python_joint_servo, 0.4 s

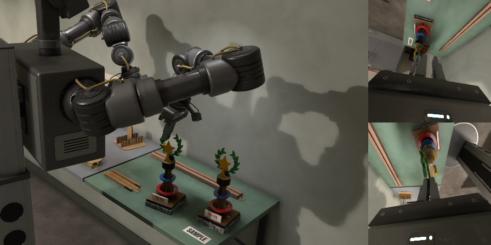R joints 109 27 -101 126 -61 17 79, 393 -96 251, -13 27 -96, -91 -41 1, 4. L joints 111 20 -90 139 -62 -8 147, 384 12 305, 22 -47 -85, 91 41 0, 14. Torso joints 632. Base. Camera -346 -1138 817, 57 73 -37, 80 -59 6
right.servo_j([1.902, 0.479, -1.756, 2.205, -1.072, 0.300, 1.375])
right.gripper.move(0.004)
left.servo_j([1.937, 0.349, -1.565, 2.425, -1.087, -0.133, 2.561])
left.gripper.move(0.014)
torso.move(0.632)
base.move(0.000, 0.000, 0.000)

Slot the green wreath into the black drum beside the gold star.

right.servo_j([1.878, 0.488, -1.766, 2.218, -1.065, 0.259, 1.365])
right.gripper.move(0.000)
left.servo_j([1.936, 0.350, -1.565, 2.420, -1.086, -0.131, 2.556])
